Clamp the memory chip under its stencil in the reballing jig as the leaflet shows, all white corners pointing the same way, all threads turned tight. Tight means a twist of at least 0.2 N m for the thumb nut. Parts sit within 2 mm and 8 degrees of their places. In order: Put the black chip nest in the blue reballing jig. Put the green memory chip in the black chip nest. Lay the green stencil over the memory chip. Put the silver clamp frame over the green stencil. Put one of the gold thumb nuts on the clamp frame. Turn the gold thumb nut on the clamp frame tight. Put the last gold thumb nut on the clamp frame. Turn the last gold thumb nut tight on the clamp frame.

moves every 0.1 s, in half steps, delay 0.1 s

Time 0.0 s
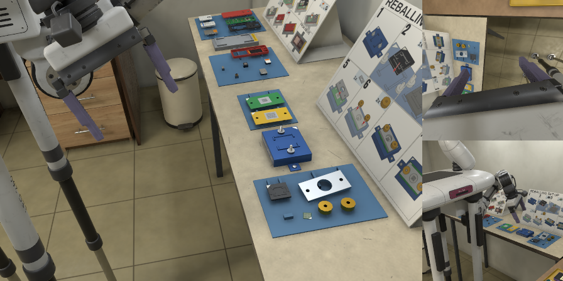C538 R469575364535593488415526454110e498537446

hold
B495500500
B482500500
B466500500
B454500500
B452500500
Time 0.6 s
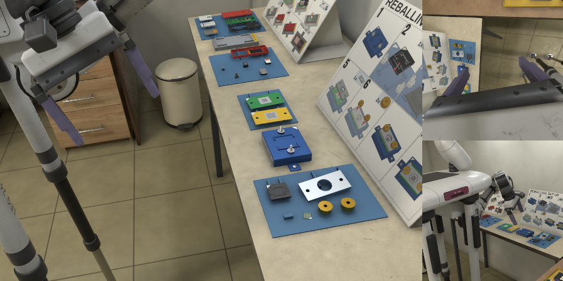C538 R457575360535593487415526454110e486537443

B459500501
B474500501
B490500500
hold
hold
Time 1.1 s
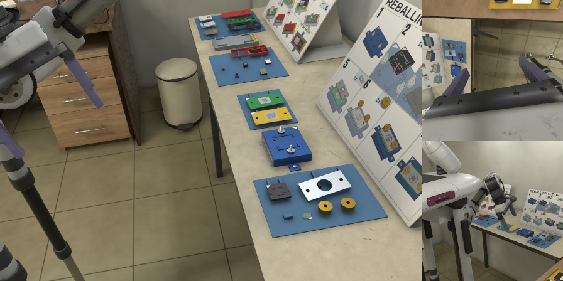C538 R445575357536593488415526454110e473537439

hold
hold
hold
hold
R512508507498494500500
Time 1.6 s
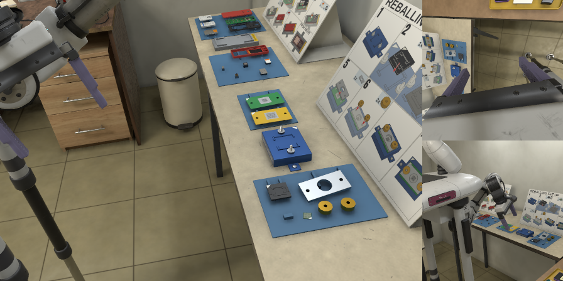C538 R445575357535593488415526454110e474537440

R527516516494488500500
R550528531490480501500
R567538542486472499500
R575544548484468497500e489562583
R579544547484466497500
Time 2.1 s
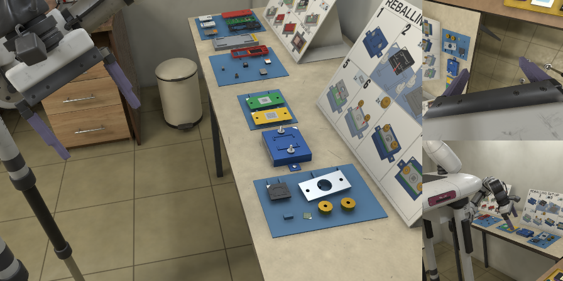C538 R460584366539591486427521435110e473548456

R581546549484466497500e461542587
R581546549486464495500e449520585
R581546551486464493500e452526571
R581546549485464491500e464540560
R583546549485464491500
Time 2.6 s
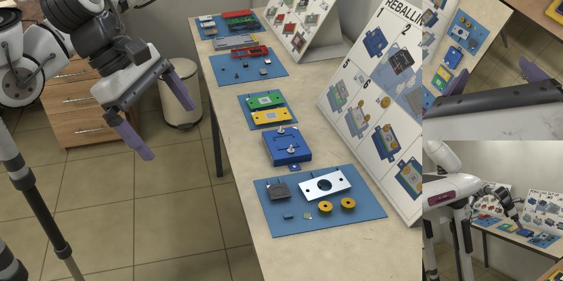C538 R480595378546588487451513414110e464556473

R583544549485464489500
R581544549487464487500
R581546549487462487500
R579544547489464489500
R575540544491468489500
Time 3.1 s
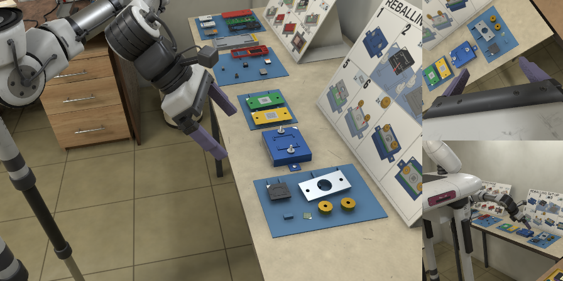C538 R505609392559581495487503401110e456569485

R556530533493474490500
R537520522496482492500
R519510509
R506502502500498498500
R500500500
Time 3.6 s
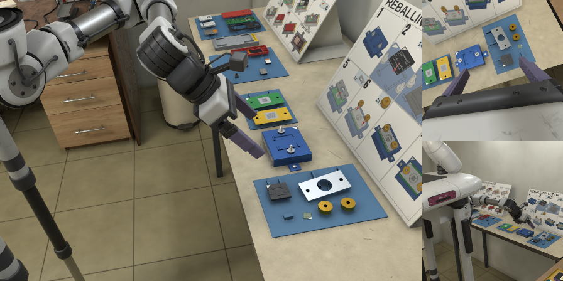C538 R514614397563578501501500400110e456573486

hold
R502502498500500500460
R508512492500496500460
R515524483500494498460
R528544468500490498500
R536562458500486498500
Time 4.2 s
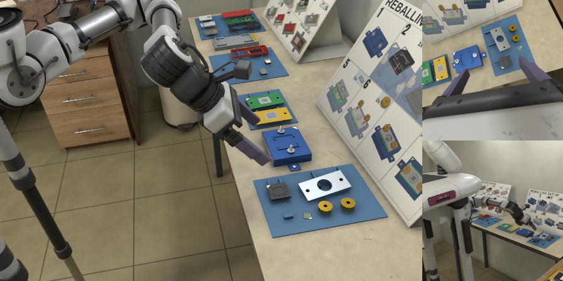C538 R516618395564577503505500400105e458574483

R534568460500486496460
R526564468500490496471
R515554483500494498500
R508540492
R502520496
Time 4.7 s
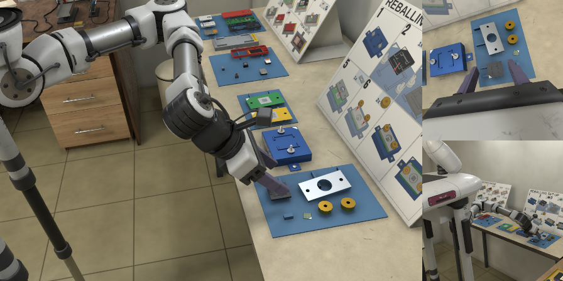C538 R523635386565576509514500401057e470582472

R500506500
hold
hold
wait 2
R498510500
R498520500
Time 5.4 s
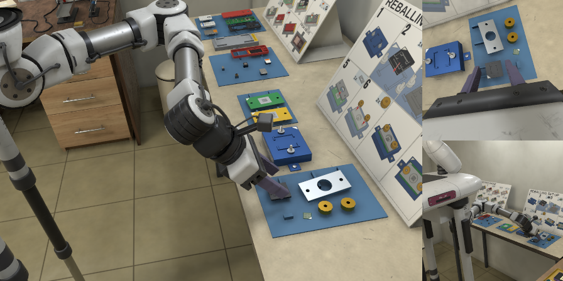C538 R523636386565576509514500401054e470584471

R500522500
R500518500500502500500
hold
R498504500
hold
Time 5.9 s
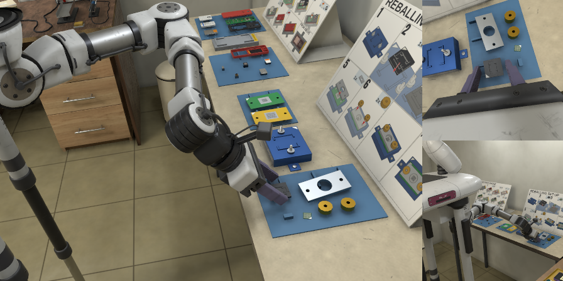C538 R523641386565576508513500401054e470586471

R500500500500500500482
hold
hold
hold
hold
hold
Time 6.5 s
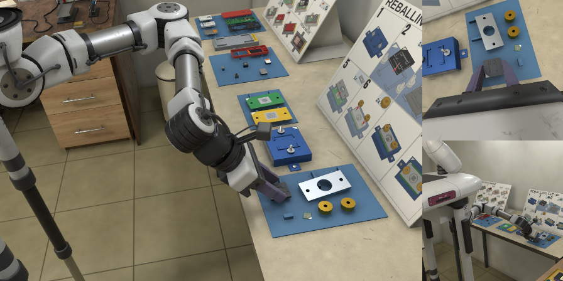C538 R523641386565576508513500401039e470586471

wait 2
R500482500500500500492
R500466500500502502500
R504460496498518508500
R508466494499536514500
R511480491501548518500
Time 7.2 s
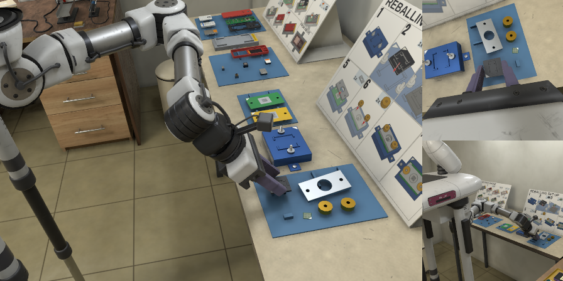C538 R523635386563577505507500400039e469583473

R511492489501554522500
R511498489503556522500
R511500489505554522500
R509500489509554519500
R509500487511556519500
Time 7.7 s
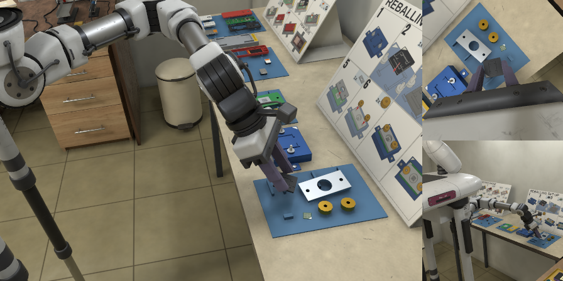C538 R526633383543588481460500408039e464578478

R511500489513556519500
R511500489513554517500
R509500489515554515500
R509500489519556513500
R511500489521556511500
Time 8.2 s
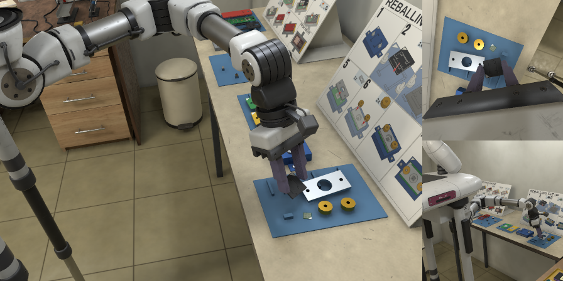C538 R529632380514597478417499444039e472576468

R511502489521554509500
R509506491518546507500
R508512494514538503500
R504524496508524502500
R502530498504508500500
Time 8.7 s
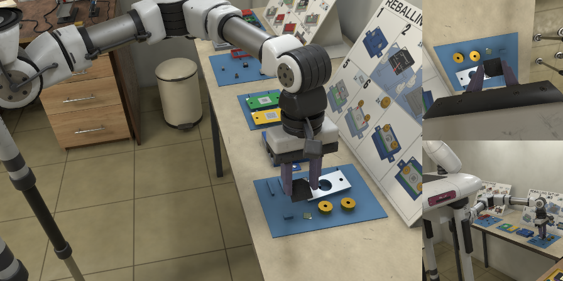C538 R531634377501600491401499484039e479575457

R502522500
R500506500500500500500
hold
R500500500
hold
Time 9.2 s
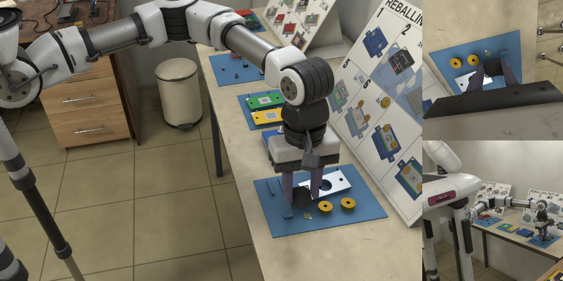C538 R532638377500600492401499486039e479576457

hold
R500506500
R500512500
R500514500
R500512500
hold
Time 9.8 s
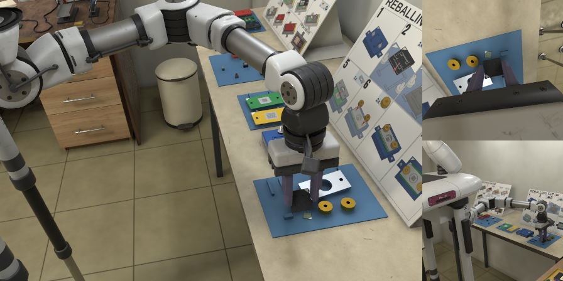C538 R532640377500600492401499486039e479577457

R500504500
hold
hold
R502504494
R503502488
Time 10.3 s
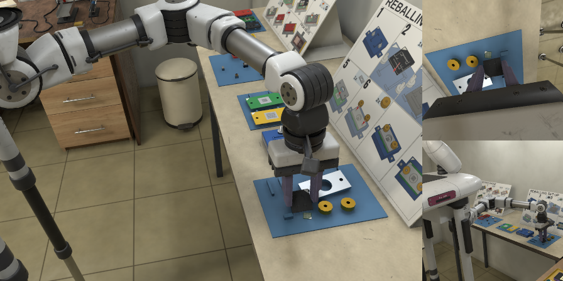C538 R532640377500600492401499486039e479577457

R503502482
R503502482
R503502482
R503502482
R503502480
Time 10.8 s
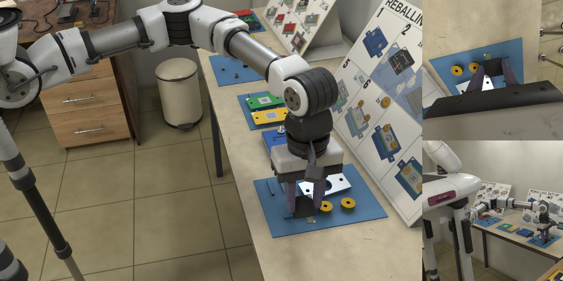C538 R532640373500600493401499486039e481577454

R503502482
R503502482
R503502482
R503502484
R503502486
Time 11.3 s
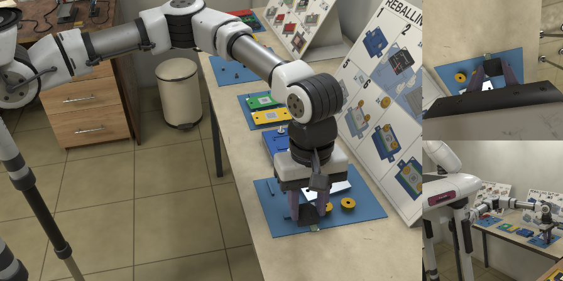C538 R533640369500600492401499485039e482577450

R501502490
hold
R500502498
hold
R500500500500500500507
R500492504
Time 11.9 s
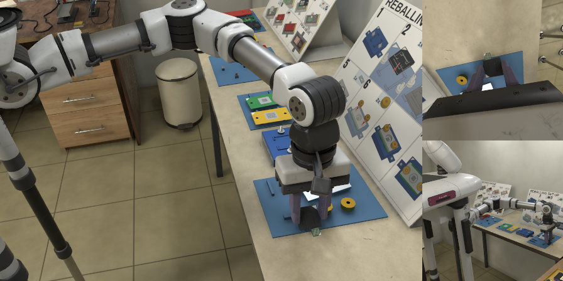C538 R533640367500600493401499485039e483577448

R498478508
R499450518496500500500
R498434530490500499500e482486539
R498450562480500495500
R496478594468500494500
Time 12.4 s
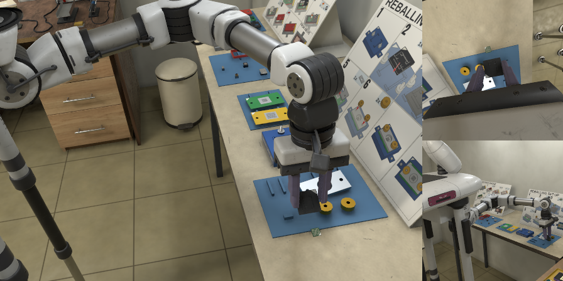C538 R533631371501599489401499485039e481574453

R497494610462500494500
R497498612462500494500
R497500610464500494500
R495500609464500494500
R494500605464500494500
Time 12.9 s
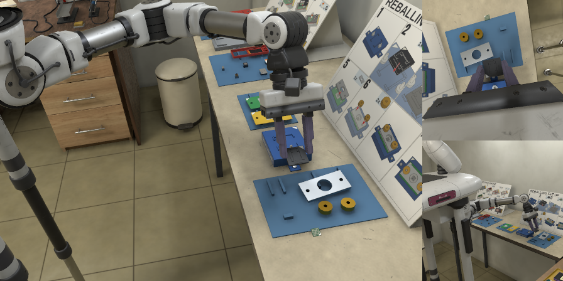C538 R532628402507589454401500486039e454591487

R496504596468500494500
R498516568478500497500
R498526538488500499500
R499532516494500500500
R500530504498500500500
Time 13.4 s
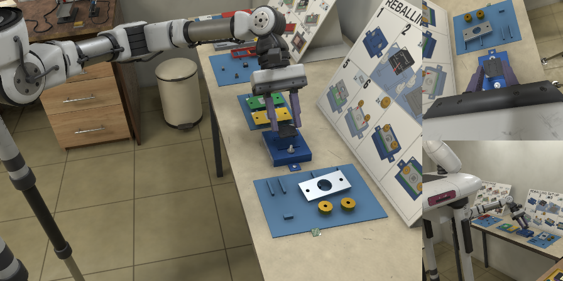C538 R532631420509576436401500486039e443602492

R500518500
R500506500
hold
hold
R500506502
R500512502
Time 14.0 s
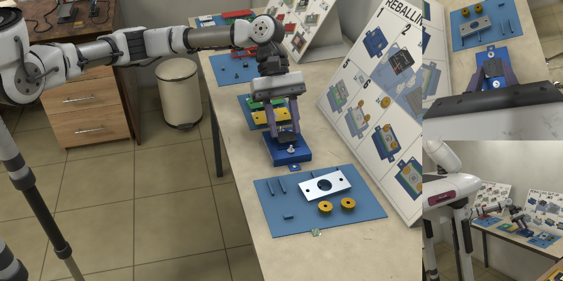C538 R532635421509576435401500486039e442605492

R500512502
R500510500
R500510500
R500510500
hold
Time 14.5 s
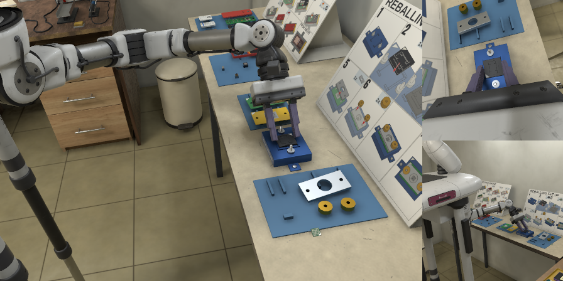C538 R532638421509576435401500486039e441607492

hold
hold
hold
R500502500500500500510
R500502500500500500509
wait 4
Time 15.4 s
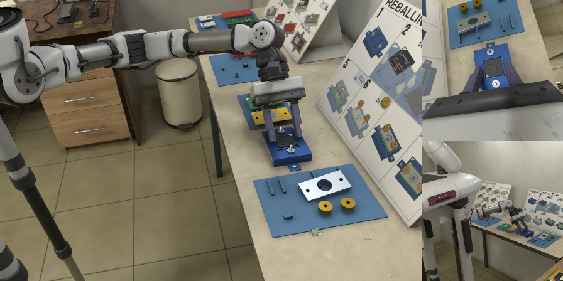C538 R532638421509575435401500485048e441607492

R498498500
R498486500
R500468496
R503456476504500500500
R505454452506500502479
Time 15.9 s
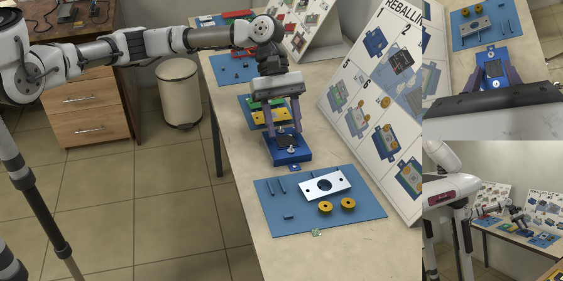C538 R532634420509576435401500485048e441605492

R507470421508500502500
R508490399510500501500
R509502391512500501500
R509504391512500501500
R509502389512500501500
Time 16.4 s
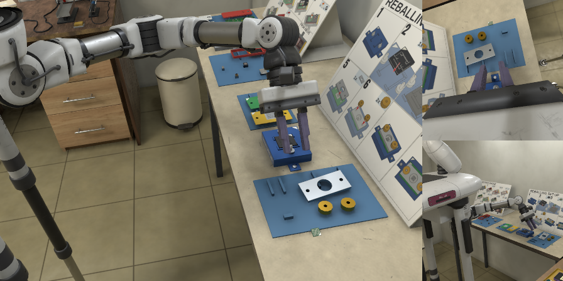C538 R534629393508582444401500486027e458594483

R509502389510500501500
R510504393510500501500
R508508397510500501500
R507524419508500502500
R505540448506500502500
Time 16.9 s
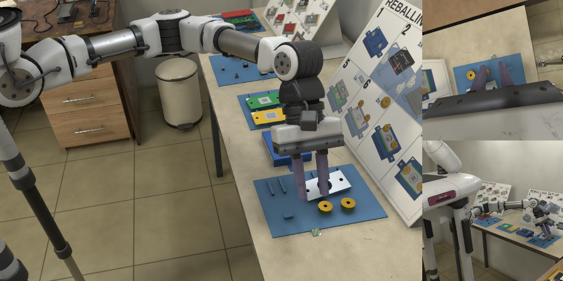C538 R535631367507587452401500486027e472588468

R502544474
R500540492
R500524500
hold
hold
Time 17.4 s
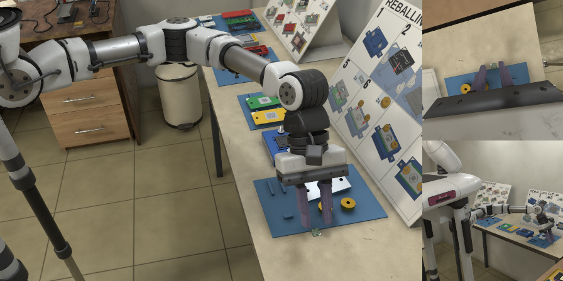C538 R536640362506588453401500486027e476591462

hold
R500510494
R501522490
R502524492
R500518496
R500510500
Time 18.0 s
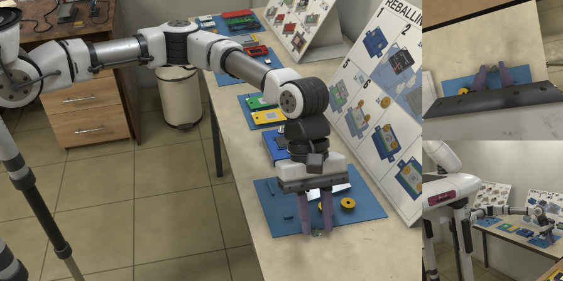C538 R536644361506588453401500486027e476593461

R500504500
hold
hold
R500502500
R500502500500500500485
R500500500
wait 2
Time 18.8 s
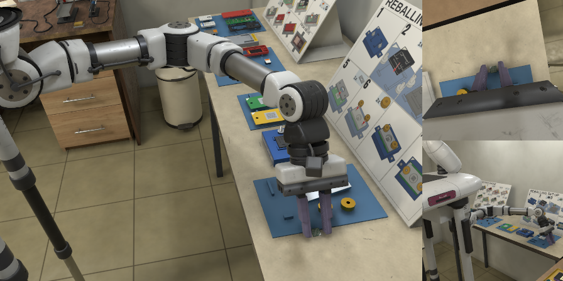C538 R536644361506588453401500486017e476593461

hold
hold
R500484500e500500500
R500464502500498500500
R498438508500494500500
R499424518498488500500
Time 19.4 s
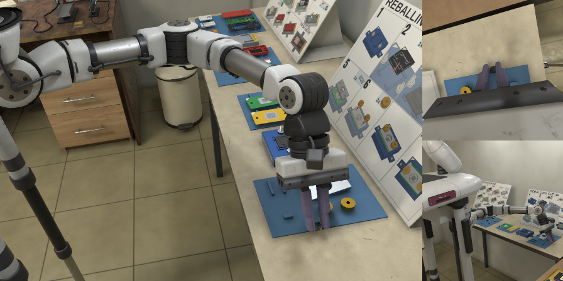C538 R536639361507588453401500485014e476593461

R496444540496470498500
R496476562494454498500
R497492574492446496500
R494498574492444496500
R494500574494444496500
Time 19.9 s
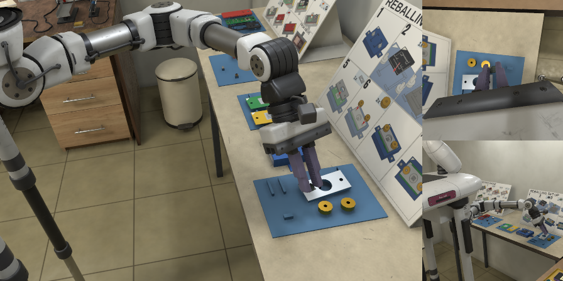C538 R535629377529585456416500446014e465586478

R496500574494444494500
R497500574494446492500e449506543
R495502574494446494500e452508539
R494502572496444494500e462504528
R495502574498444492500
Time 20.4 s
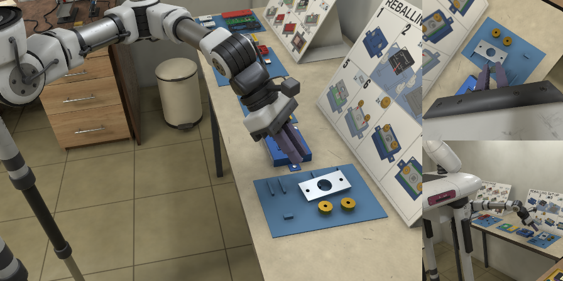C538 R534629398553580473454500411014e451586490

R497498574498444492500
R495502574498444492500
R496500570500446492500
R496502564500450492500
R497512548500464494500
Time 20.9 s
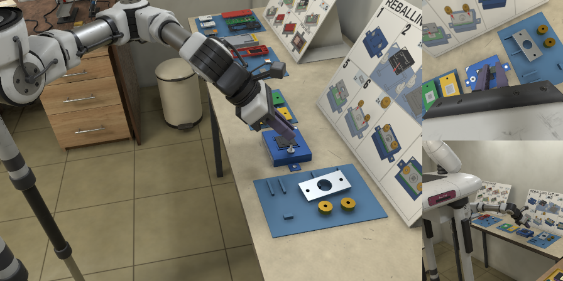C538 R533629417566575502503500400014e445589494

R498524532502476498500
R499530514502488500500
R500530504
R500518500
R500506500
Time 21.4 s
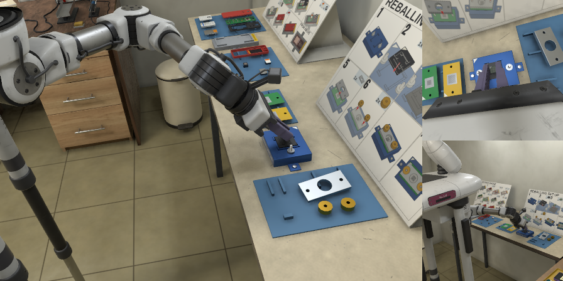C538 R533635422566574510514500401014e444593493

hold
hold
R500508500
R500514500
R502512500
hold
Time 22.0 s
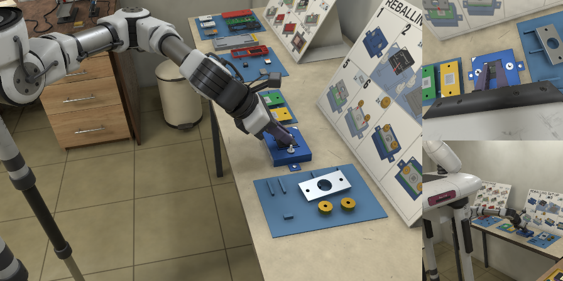C538 R533637422566574510514500401014e444594493

hold
R500500500
hold
hold
R502502500
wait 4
R500500500500498500504
hold
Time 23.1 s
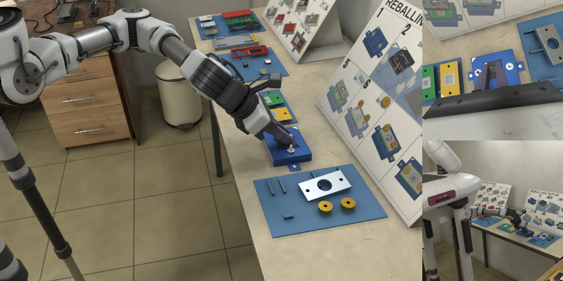C538 R533637422566574510515500401014e445594493

R500500500500500500523
R500490500
R500478500
R500470500
R500472500
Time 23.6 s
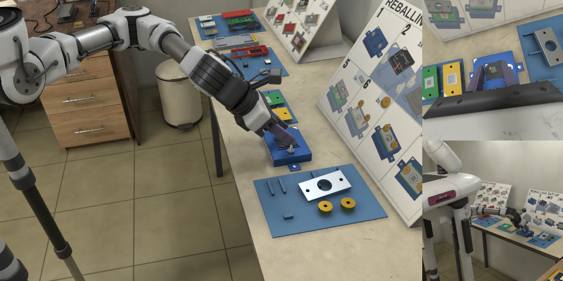C538 R533633422566574510515500401037e445592493

R500482500
hold
hold
hold
R502506500500496500463
R506512502500494500500
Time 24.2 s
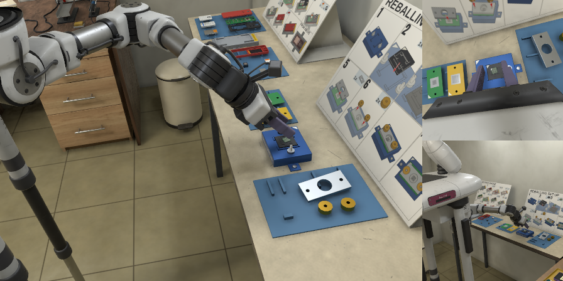C538 R533631422566574511516500401037e445591493

R506514502500492500500
R504514504500492500500
R504512504500492500500e510500493
R506514502500492500500
R504514500
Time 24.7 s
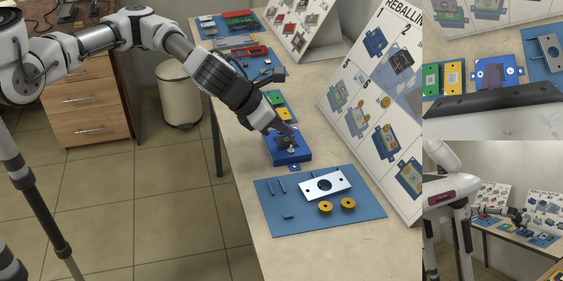C538 R534635422565574515522500402000e447592492

R500512500
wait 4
R500502500
hold
R500502500
R500504500
hold
hold
